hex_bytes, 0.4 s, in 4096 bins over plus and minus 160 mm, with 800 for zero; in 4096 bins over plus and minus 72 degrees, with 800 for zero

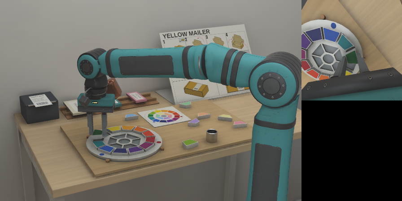R -170 611 1326, 0 100 0, -100 0 8, 31. Camera 667, 0 36 93, 100 0 0

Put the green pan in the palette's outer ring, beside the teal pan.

7F47F789E800800800FFF
